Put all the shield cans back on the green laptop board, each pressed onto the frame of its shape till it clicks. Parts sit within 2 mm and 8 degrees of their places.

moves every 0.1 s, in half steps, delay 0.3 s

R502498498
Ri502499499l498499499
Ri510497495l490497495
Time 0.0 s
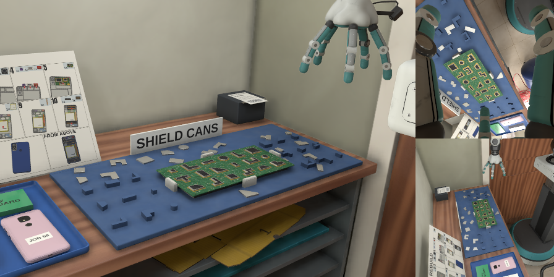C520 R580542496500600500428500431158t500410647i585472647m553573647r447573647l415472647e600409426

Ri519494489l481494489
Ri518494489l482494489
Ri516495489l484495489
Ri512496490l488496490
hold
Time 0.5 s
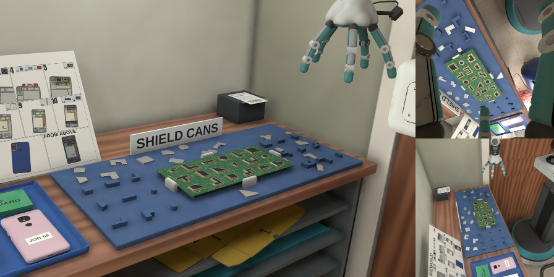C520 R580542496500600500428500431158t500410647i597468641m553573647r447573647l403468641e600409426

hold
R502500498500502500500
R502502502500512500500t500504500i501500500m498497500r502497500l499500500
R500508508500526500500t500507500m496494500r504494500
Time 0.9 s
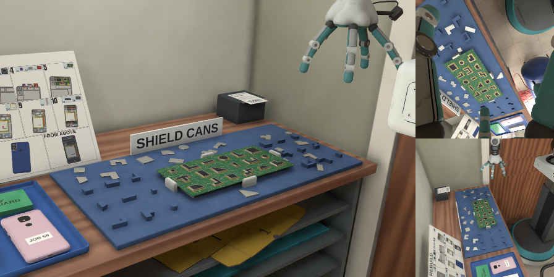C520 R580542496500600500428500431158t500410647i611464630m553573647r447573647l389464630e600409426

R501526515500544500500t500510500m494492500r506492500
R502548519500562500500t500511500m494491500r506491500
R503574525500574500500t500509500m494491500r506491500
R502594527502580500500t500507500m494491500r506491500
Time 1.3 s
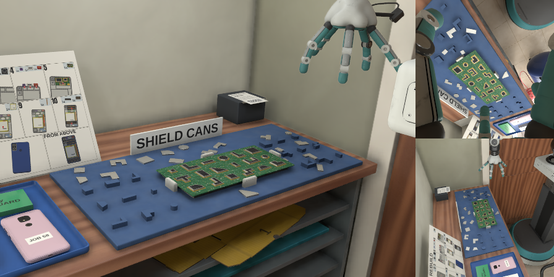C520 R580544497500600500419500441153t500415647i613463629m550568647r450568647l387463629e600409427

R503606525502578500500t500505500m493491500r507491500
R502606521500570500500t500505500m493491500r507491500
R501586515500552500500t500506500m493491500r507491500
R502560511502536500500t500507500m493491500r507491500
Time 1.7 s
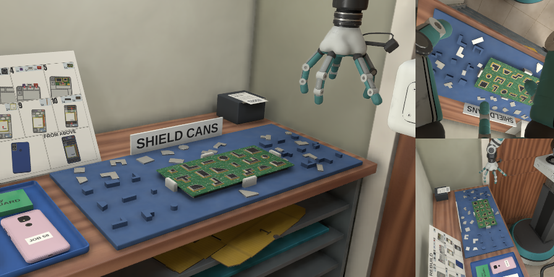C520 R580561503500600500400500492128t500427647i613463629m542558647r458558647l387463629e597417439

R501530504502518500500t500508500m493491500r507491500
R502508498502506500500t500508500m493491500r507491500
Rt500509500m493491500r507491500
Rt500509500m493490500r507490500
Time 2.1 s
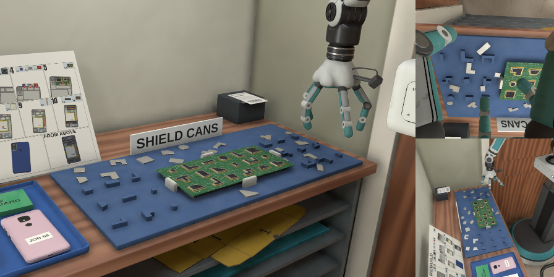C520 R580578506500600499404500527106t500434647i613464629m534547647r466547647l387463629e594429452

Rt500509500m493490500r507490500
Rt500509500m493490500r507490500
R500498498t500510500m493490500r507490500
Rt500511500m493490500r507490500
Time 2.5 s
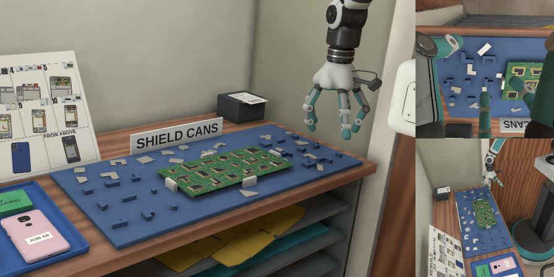C520 R580578506500600500404500528081t500445647i613464629m526537647r474536647l387463629e594430453

Rt500511499m493490499r507490499
Rt500511499m496495499r504495499
Rt500511500m496495500r504495500
Rt500512500m498497500r502497500
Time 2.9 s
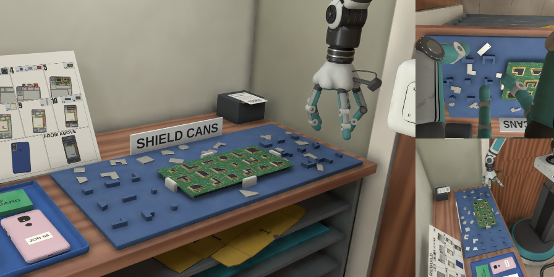C520 R580578506500600500404500528054t500457647i613464629m518525647r482525647l387463629e594430453

Rt500511500
Rt500502499m498497499r502497499 B502501500
Rt500501500m500499500r500499500 B510507500
R500498498t500502500 B521516500
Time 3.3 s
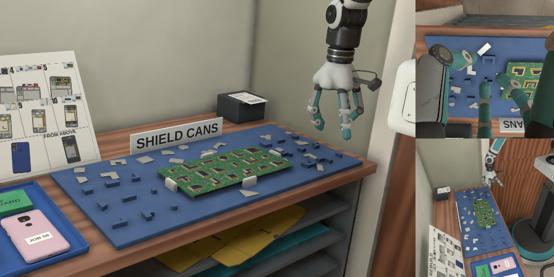C520 R580578506500600500404500528036t500471647i613464629m514520647r486520647l387463629e594430453

Rt500503499m499498499r501498499 B532525500
Rt500500501m500501500r500501500 B538529500
Rt500502500 B539529501
Rt500502499m499499499r501499499 B534526501
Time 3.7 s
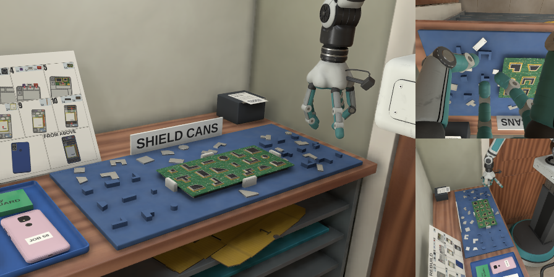C520 R574578507500600500404500528031t500474646i613464629m514518647r486518647l387463629e589430454

Rt500501500m501500500r500501500 B524519500
Rt500501500 B512509500
Rm501501501r499501501
hold
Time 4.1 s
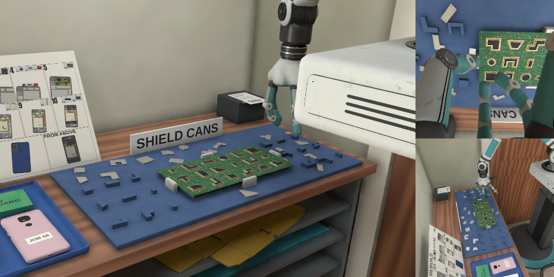C520 R553578511501600500404500528029t500477646i613464629m513518646r487518646l387463629e569430457

hold
hold
hold
hold
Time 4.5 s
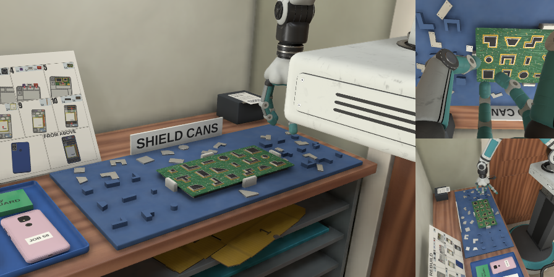C520 R552578510500600500404500528031t500477646i613464629m514519647r486519647l387463629e566429457

hold
hold
R505498513500506500500
R510498531500512500500
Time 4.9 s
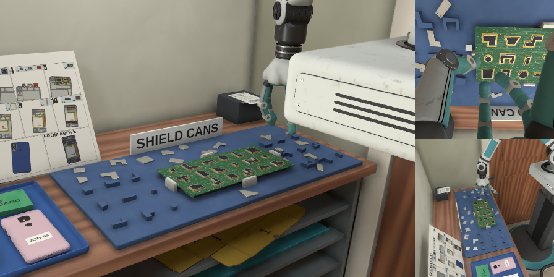C520 R551578511500600500404500528031t500477646i613464629m514519647r486519647l387463629e566430457

R514500550500520500500
R519502565500526500500
R521516580500532500500
R522534585500532500500
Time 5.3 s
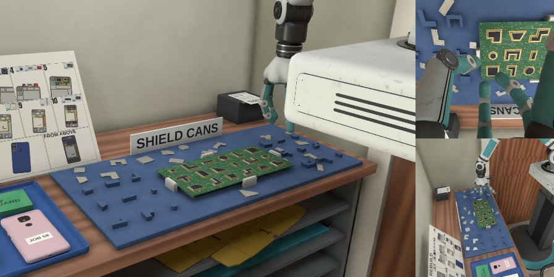C520 R553578515500600500406500533031t500477646i613464629m514519647r486519647l387463629e566431459

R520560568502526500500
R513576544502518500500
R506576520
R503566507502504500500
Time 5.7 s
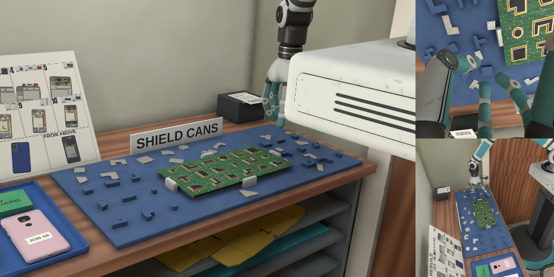C520 R557584532500600499415501553031t500477646i613464629m514519647r486519647l387463629e568441466

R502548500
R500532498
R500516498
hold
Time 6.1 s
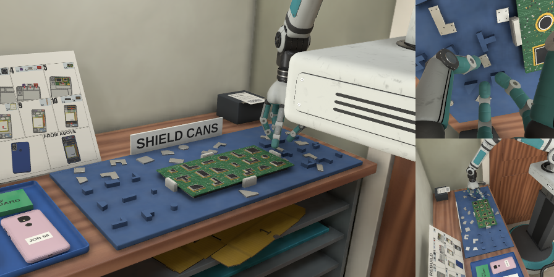C520 R558599537500600499419500559031t500477646i613464629m514519647r486519647l387463629e569455474

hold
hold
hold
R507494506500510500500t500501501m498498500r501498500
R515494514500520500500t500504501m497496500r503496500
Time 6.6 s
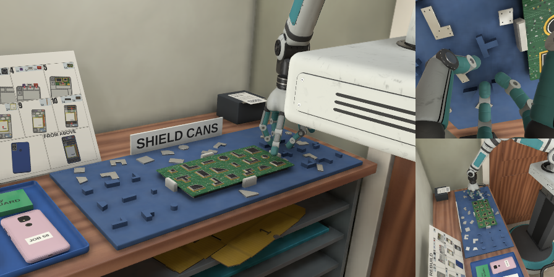C520 R558603537500600500419500559031t500477646i613464629m514519647r486519647l387463629e569459475

R525496524500532500500t500501499i499500500m499499499r501499499l501500500
R530498529500538500500t500502500i500500499m499499500r501499500l500500499
R527498524500532500500t500502499i500500499m499499499r501499499l500500499
R517502514500522500500i500500501l500500501
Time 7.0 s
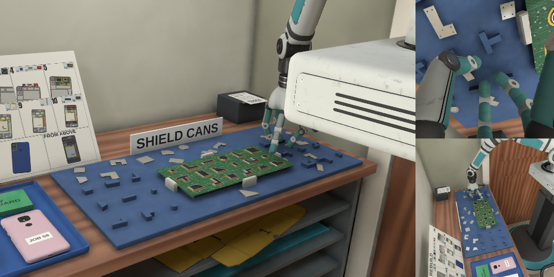C520 R560602539500600500425500566026t500479647i613464629m512517647r488517647l387464629e570459476

R509500506502512500500t500501500i501500500m499499500r501499500l499500500
hold
Ri498500502l502500502
Rt500501500i499500500l501500500
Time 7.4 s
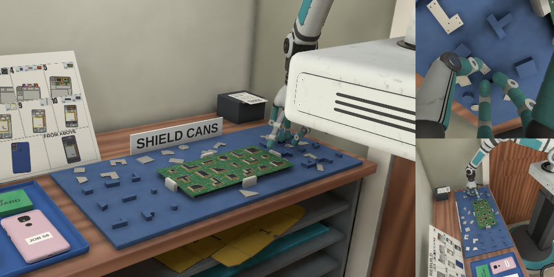C520 R565603544500600500441500581023t500481646i612464629m511516646r488516646l388464629e573463477

R500500498r500499500
R500508498i501500499l499500499
R500514498i504499496l496499496
R500510498i504499496l496499496
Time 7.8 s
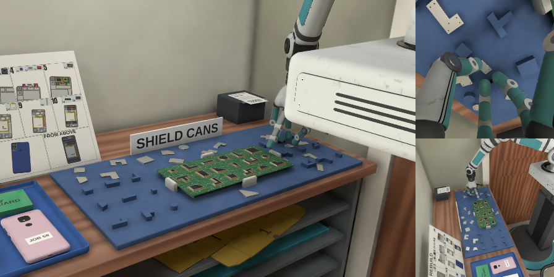C520 R565602544500600500441500581022t500481646i611464631m511516647r489516647l389464631e573463477

R500502498
Ri503499498l497499498
hold
Rt500501500m499499500r501499500
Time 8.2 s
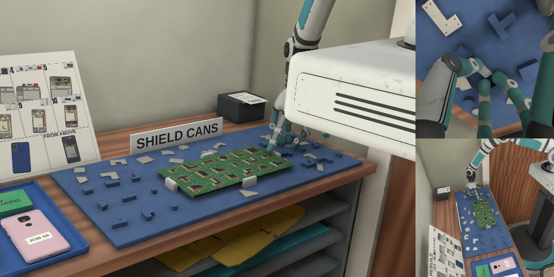C520 R565605544500600500441500581022t500482646i610464632m511516647r489515647l390464632e573465478

R498498498t500505500m497496500r503496500
R498500498
Rt500504500m497496500r503496500
Rt500503498i499500501m498497498r502498498l501500501
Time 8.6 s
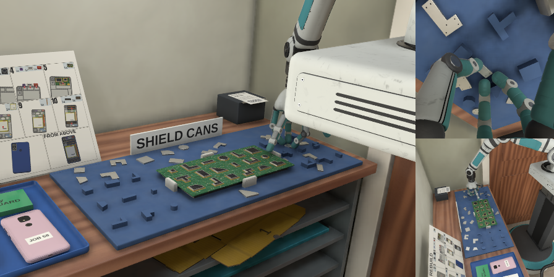C520 R565605544500600500441500581021t500482646i612464630m511515647r489515647l388464630e573464478

Rt500506497i496501504m496494497r504495497l504501504
Ri494502505l506502505
Ri494502505l506502505
Ri494502505l506502505
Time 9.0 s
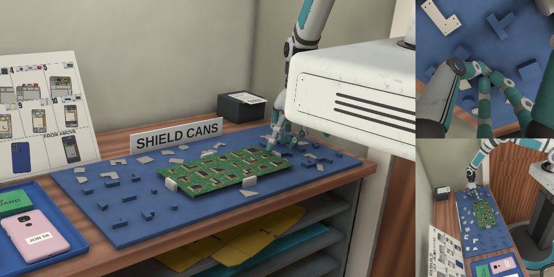C520 R565605544500600500441500581012t500487646i612464629m508512646r492511646l388464629e573465478

Ri494502505l506502505
Ri494502504l506502504
R500498498i494502504l506502504
R501488496i494502504l506502504
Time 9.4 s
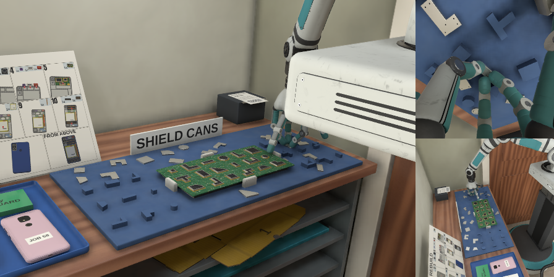C520 R565605544500600500441499581011t500487646i606466635m508511647r492511646l394466635e573465478

R499472494i494502504l507502504
R485460482i494502504l507502504
R469462465500502500500t500504498i493502504m498497498r502497498l504501502
R450472446498504500500
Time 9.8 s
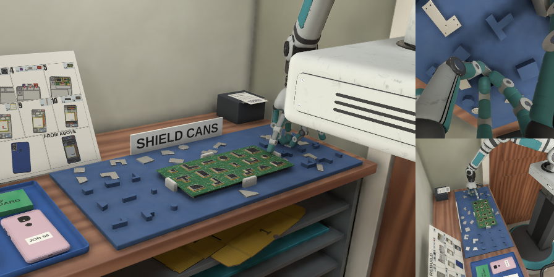C520 R565603544500600500441500581011t500487646i602467638m508511647r492511646l402468640e573464477

R436482429498504500500i497501502l499500499
R426492418500504500500l498500499
R421496413500506500500i501500499
R421498413500506500500
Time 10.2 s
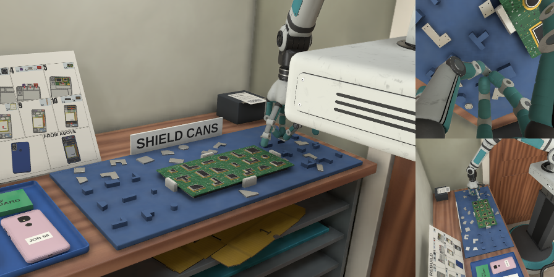C520 R559597537500600500442500582011t500487646i595469642m508511646r492511646l407469643e569455474

R422498416500506500500i502499499l499499499
R431500424
R439500433498504502500
R451504444
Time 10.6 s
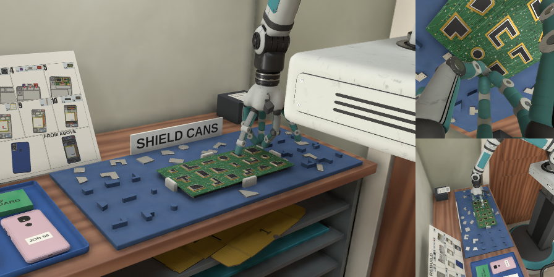C520 R540596518500600501446500584011t500487646i595469642m508511646r492510646l405469642e559447468

R461508455500502500500
R474512470500502500500
R485514482
R495510493
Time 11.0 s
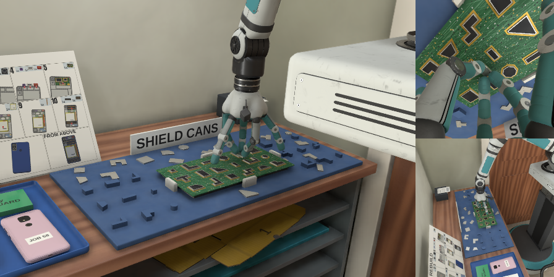C520 R528597504500600500448500586011t500487646i597468641m508511646r492510646l404468641e549444462

hold
hold
hold
hold
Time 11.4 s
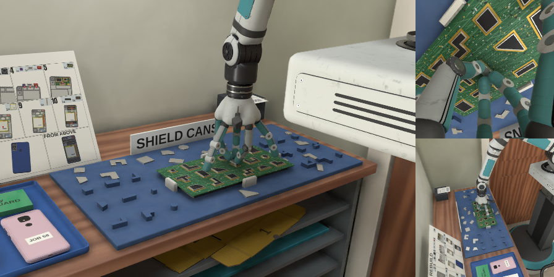C520 R525600501500600500449500586011t500487646i597468641m508511646r492510646l404468641e546445461

R503500503500498500500
R505502505500496500500
R503504503
R502506500
R500512500
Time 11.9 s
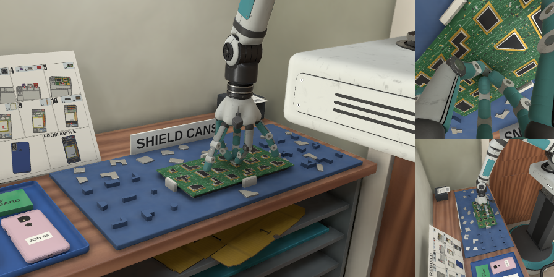C520 R525600502500600500448500585011t500487646i597468641m508511646r492510646l404468641e546446462

R500518500
R502524498t500505497i499500500m498497498r503498498
R502532498t500506497i498501501m498496498r503497498l501501501
Rt500507497i497501502r504497498l503501502
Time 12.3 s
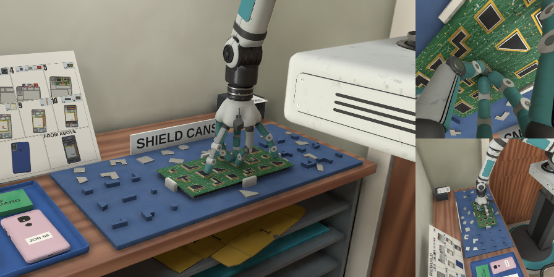C520 R525601502500600500447500585011t500486646i597468641m507511646r491510646l404468641e546447462

R502530498i495502502l505502503
hold
Ri497501502l504501502
R502528498i499501501l502501501
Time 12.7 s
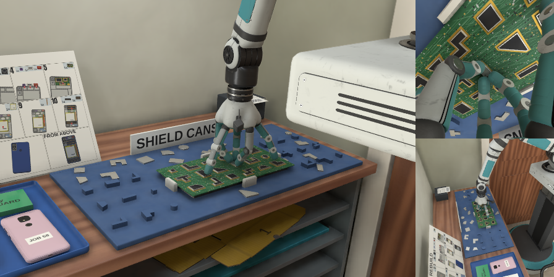C520 R525602502500600500447500585011t500486646i595469642m507511646r491510646l406469642e546448463

R502516498t500503499i505499498m500498499r502499499l496499498
R502502498t500496500i513496492m503503500r498504500l485495491
R502494498t500492501i518494488m505506501r496507501l483494489
R500486498t500491501i516494488m506507501r495508501l484495489
R494478499502504500500i511496491m504505501r497505501l489497491
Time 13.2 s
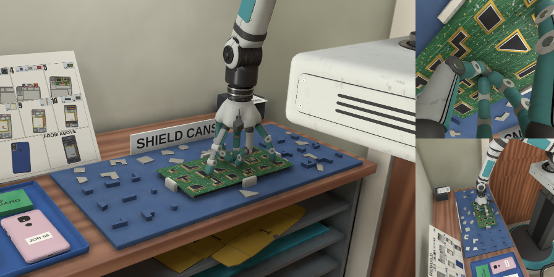C520 R525602502500600500447500585011t500487646i592471644m507511646r491510646l409470644e546448463

R483476502502510500500
R461484508500522500500
R440492513500534500500
R418498519500546500500t500501500
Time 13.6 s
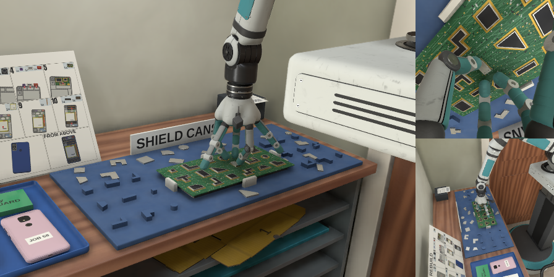C520 R524599502500600500448500586027t500478647i610464632m512517646r487517646l390464632e546446461

R405498522500554502500
R403500522500554502500
R410506519500550500500
R429516515500542500500
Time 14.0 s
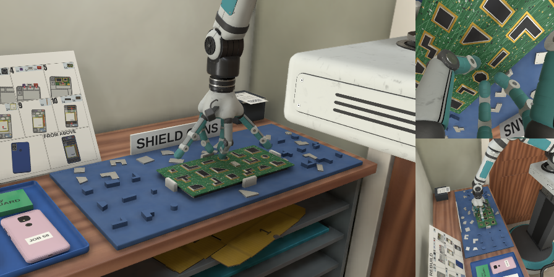C520 R512597505501600500470500595028t500478647i613463629m513518647r487517646l387464629e540448460

R448526511502530502500
R474530507502516502500
R493528503
R502516500
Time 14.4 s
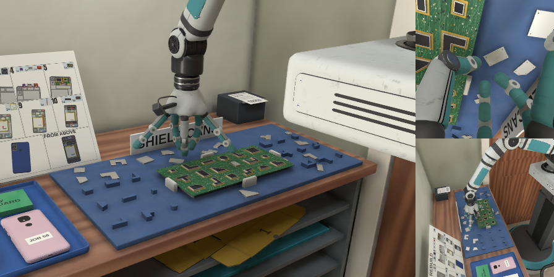C520 R493599509501600499506501600028t500479647i613463629m513518647r487517646l387464629e532457459

hold
hold
hold
hold
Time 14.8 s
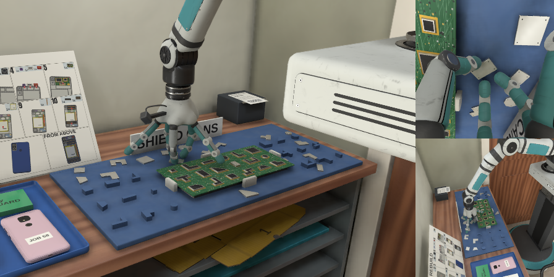C520 R489605510500600500513500599028t500479647i613463629m513518647r487517646l387464629e530463459

hold
R504500499
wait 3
Rt500504500m498497500r502498500
R502500500t500505500m497496500r503496500
Rt500505500m497496500
Rt500505500m497496500r503496500
Rt500501500m497496500r503496500
